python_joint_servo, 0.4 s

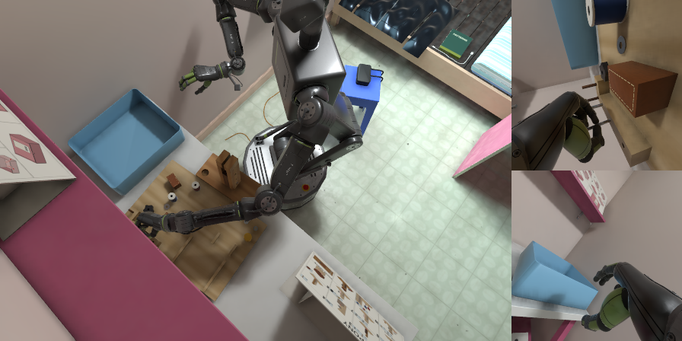R joints 64 52 -115 132 -44 -84 110, 442 -144 128, 76 10 -64, 64 8 77, 66, tips 15 6 125, 24 87 126, 6 88 126, -10 40 66, -21 39 60. L joints 47 41 -43 54 84 -19 -99, 715 408 66, 75 42 -52, -50 87 -2, 0, tips 18 -38 106, 19 -54 107, 6 -44 66, -10 -40 59, -21 -40 53. Torso joints 405. Base. Camera 343 695 1261, -8 -35 -93, -98 20 1
right.servo_j([1.119, 0.911, -2.015, 2.310, -0.773, -1.468, 1.914])
right.gripper.move(0.066)
right.move_thumb(0.015, 0.006, 0.125)
right.move_index(0.024, 0.087, 0.126)
right.move_middle(0.006, 0.088, 0.126)
right.move_ring(-0.010, 0.040, 0.066)
right.move_little(-0.021, 0.039, 0.060)
left.servo_j([0.822, 0.711, -0.754, 0.946, 1.466, -0.339, -1.733])
left.gripper.move(0.000)
left.move_thumb(0.018, -0.038, 0.106)
left.move_index(0.019, -0.054, 0.107)
left.move_middle(0.006, -0.044, 0.066)
left.move_ring(-0.010, -0.040, 0.059)
left.move_little(-0.021, -0.040, 0.053)
torso.move(0.405)
base.move(0.000, 0.000, 0.000)

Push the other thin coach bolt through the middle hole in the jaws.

right.move_middle(0.006, 0.089, 0.126)
left.servo_j([0.857, 0.760, -0.776, 1.029, 1.345, -0.382, -1.558])
left.move_thumb(0.018, -0.039, 0.104)
left.move_index(0.019, -0.051, 0.106)
left.move_middle(0.006, -0.045, 0.065)
left.move_ring(-0.011, -0.042, 0.058)
left.move_little(-0.021, -0.040, 0.052)
